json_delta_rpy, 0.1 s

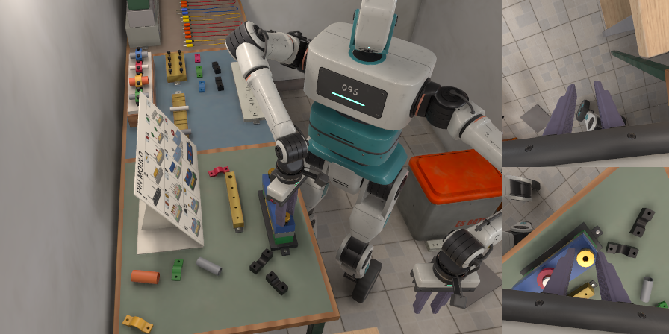R 462 2 127, 0 0 -100, 100 -2 0, 36. L 472 414 88, 0 0 -100, 57 -82 0, 31. Base. Camera 1123 352 1110, -56 -39 -73, -58 82 0

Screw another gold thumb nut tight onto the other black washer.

{"right": {"position": {"x": -0.5, "y": 0.3, "z": 0.0}, "rotation": {"roll": 0.0, "pitch": 0.0, "yaw": 11.8}}}
